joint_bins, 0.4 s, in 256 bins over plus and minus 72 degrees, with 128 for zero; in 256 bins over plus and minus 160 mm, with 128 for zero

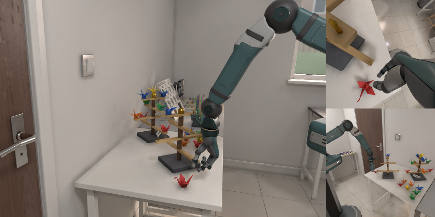R joints -44 53 101 26 137, 422 371 74, 2 60 -80, -3 -80 -60, 5, tips 15 32 124, 16 62 125, 6 44 74. Torso joints 715. Base. Camera -357 780 506, 92 -31 -23, -32 -95 3

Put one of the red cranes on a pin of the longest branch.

128 130 127 128 128 15 128 128 128 128 128 128 128 128 128 128 128 128 128
